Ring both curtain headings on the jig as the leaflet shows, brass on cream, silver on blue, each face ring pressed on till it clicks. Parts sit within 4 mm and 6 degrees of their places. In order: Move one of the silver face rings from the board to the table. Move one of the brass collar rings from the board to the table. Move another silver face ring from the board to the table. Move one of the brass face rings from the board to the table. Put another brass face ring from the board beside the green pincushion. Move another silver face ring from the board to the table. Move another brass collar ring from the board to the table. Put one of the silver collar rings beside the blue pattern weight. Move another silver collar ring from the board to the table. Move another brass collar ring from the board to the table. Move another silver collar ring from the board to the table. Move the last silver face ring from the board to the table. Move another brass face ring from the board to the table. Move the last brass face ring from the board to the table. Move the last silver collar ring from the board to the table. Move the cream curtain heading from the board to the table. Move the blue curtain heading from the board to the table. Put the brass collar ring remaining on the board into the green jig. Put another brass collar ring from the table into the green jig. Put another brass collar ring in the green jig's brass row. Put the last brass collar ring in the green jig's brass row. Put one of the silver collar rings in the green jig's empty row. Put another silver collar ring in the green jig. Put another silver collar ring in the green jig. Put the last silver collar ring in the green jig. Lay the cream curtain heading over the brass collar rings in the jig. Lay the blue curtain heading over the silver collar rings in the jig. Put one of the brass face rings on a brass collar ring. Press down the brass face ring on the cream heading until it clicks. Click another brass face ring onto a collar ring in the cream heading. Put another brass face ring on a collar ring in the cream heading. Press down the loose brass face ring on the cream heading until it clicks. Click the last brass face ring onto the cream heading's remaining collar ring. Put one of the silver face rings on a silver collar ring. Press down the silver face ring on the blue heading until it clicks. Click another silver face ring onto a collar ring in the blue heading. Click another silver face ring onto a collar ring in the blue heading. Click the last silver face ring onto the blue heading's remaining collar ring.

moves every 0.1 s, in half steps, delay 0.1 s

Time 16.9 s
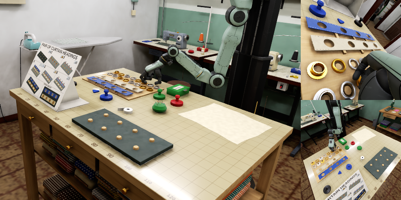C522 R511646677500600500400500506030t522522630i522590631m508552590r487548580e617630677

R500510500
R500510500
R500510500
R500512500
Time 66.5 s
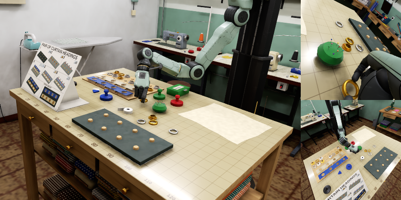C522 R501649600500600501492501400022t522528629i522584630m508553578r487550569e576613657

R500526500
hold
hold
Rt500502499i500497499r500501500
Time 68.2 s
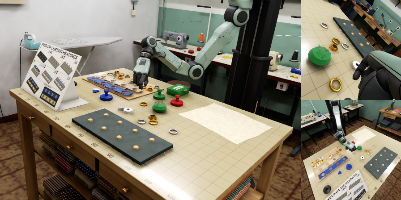C522 R498629614500600500466500406030t522523629i522590630m508552589r487549579e577614662

R489502566500538500500
R489502566500536500500
R490500565503536500500
R490500565503536500500
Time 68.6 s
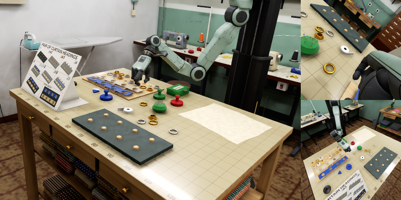C522 R496629630500600500437500422030t522523629i522590630m508552589r487549580e582618668

R489498566500536500500
R489500566500536500500
R489500566502536501500
R490500565502536501500
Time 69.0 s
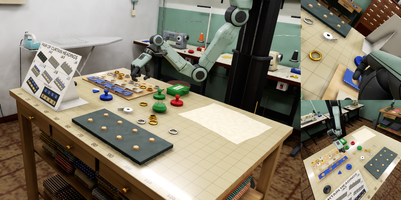C522 R494629644500600499420499440030t522523629i522590630m508552589r487549580e586620672

R489500563503536500500
R487502565503536500500
R489508566500536500500
R490514565500536500500
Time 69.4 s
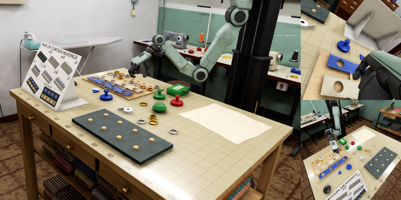C522 R491631660500600499405500468030t522523629i522590630m508552589r487549580e588622675

R490522565502536501500
R490530565502536501500
R490532555503530500500
R492528541503524500500
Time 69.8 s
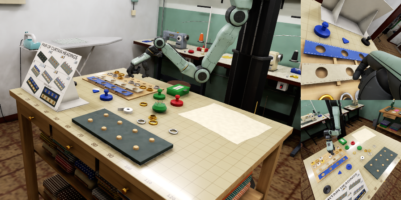C522 R489637674500600500400500493030t522523629i522590630m508552589r487549580e592623678

R496516522502514501500
hold
hold
hold
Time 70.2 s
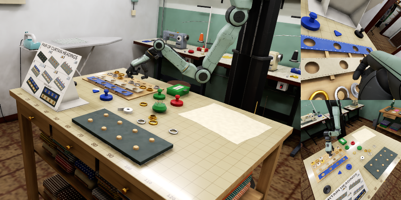C522 R488638675500600500400500497030t522523629i522590630m508552589r487549580e593624678

R500526500
R500552500
R502554501
R500540500
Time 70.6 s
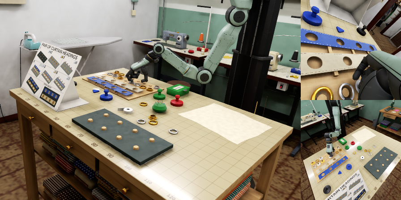C522 R488648676500600500400500497030t522523629i522590630m508552589r487549580e597625678

R501522498500500500500
hold
R500502500
hold
Rt500501500i500498501
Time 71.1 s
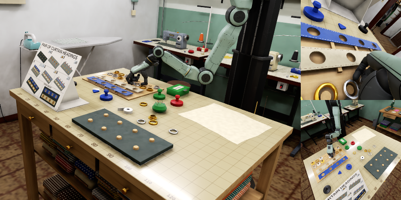C522 R488649675500600500400500497029t522523629i522589630m508552589r487549580e598625678

Rt500505500i500495501
hold
Ri501495500
Rt500503500i501495500
Rt500500499i500499499
Rt500502499i500497499m500500498r500500498
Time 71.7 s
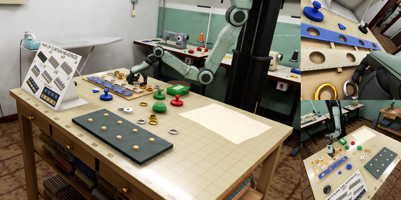C522 R488649675500600500400500497023t522527629i522585630m508552589r487549580e598625678

Rm500500496r500500496
R500494500t501503499i501496499
R500462500t501503499m500500496r500500496
R501428496500498500500i500497500m500500496r500500497
R508414476500492500500m500500496r500500497
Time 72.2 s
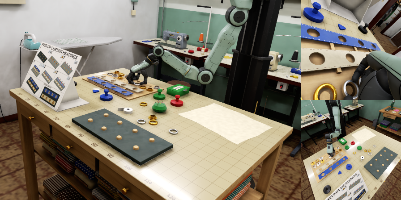C522 R488643675500600500400500496022t523527628i523584630m508552584r487549575e595624678

R515420449500484500500i500497499m500500497r500501497
R525450422500474497500t500503500i501495499m500501497
R529480402500468497500r500501498
R532494395500468500500m500501498r500501498
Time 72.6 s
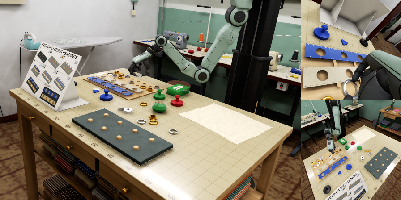C522 R493630662500600500402500482022t523528629i523584631m508553580r487550571e591623674

R533498393498466499500
R535500394498466499500t499504498
R532500395498466499500
R532500395498466499500
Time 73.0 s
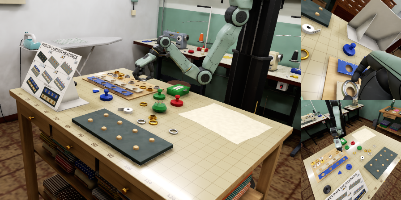C522 R501629636500600501411500454022t522528629i523584631m508554578r487550569e593623668

R532500395498466499500
R533500393498466499500
R532500395497468500500
R532500395497466500500
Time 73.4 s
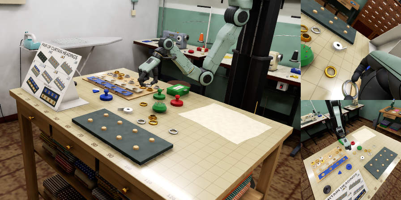C522 R508630612500600501426501433022t522528629i523584631m508554578r487550569e592622661

R532498395498466499500
R532500395498468499500
R532500398497468500500
R534498396497466500500
